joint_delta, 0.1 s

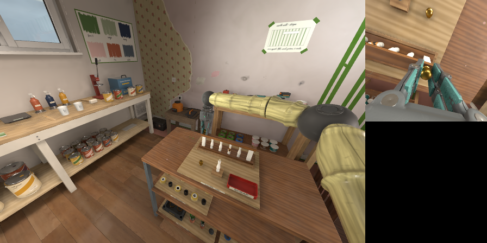R joints 109 9 71 69 -66 -82 -117, 865 109 952, 0 1 -100, 14 99 0, 23. Torso joints 531. Camera 137 29 1407, 83 28 -47, 32 -95 0

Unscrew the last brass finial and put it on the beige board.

R502499496500504502524512
